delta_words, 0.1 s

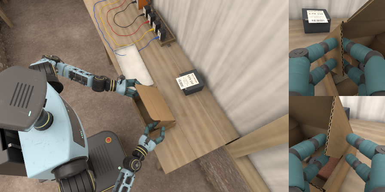R 56 984 266, 57 18 80, 81 4 -59, 26, tips 18 -21 131, 19 21 131, -19 22 132, -19 -21 131. L -34 955 471, 96 28 -1, 3 -14 -99, 0, tips 19 8 131, 19 -6 130, -19 -7 130, -19 7 131. Base. Camera 1101, -1 91 41, 100 1 0

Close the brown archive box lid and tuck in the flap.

R left 25 up 5 near 27 tipnear 7 ccw 6 tipleft 1 open 24t500483500i500517500m500517500r500482500 L right 1 down 1 tipaway 0t500489494i500511496m500511496r500484492 B500500500
